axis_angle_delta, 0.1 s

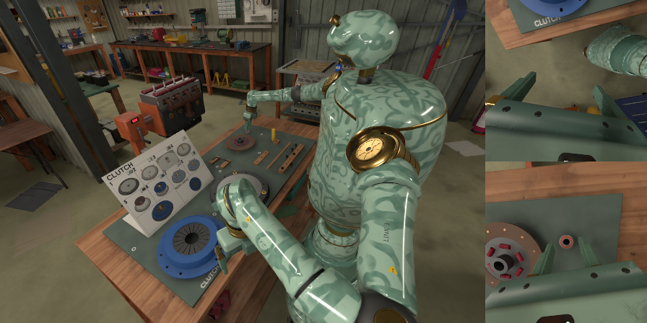R 475 -637 62, 23 -6 -97, -27 -96 0, 46. L 344 351 207, 0 1 -100, -79 -62 0, 110. Base. Camera 266 664 750, 16 -79 -59, -99 -15 -7

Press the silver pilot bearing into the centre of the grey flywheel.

right position: 0.0 0.1 0.0; rotation: -0.99 0.11 -0.12 0.2
left position: 0.0 0.0 0.0
base: 0.0 0.0 0.0
